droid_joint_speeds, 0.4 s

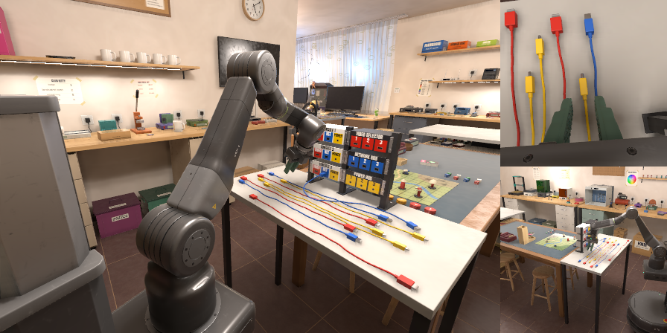R joints -1 47 59 30 66 -80, 704 60 72, 18 47 -87, 94 -34 1, 26. Torso joints 330. Base. Camera -196 -368 399, 78 55 -30, 58 -82 0

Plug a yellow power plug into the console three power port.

[-0.09, 0.17, -0.01, 0.04, -0.14, -0.06, 0.77, 0.000, 0.000, 0.000, 0.000]
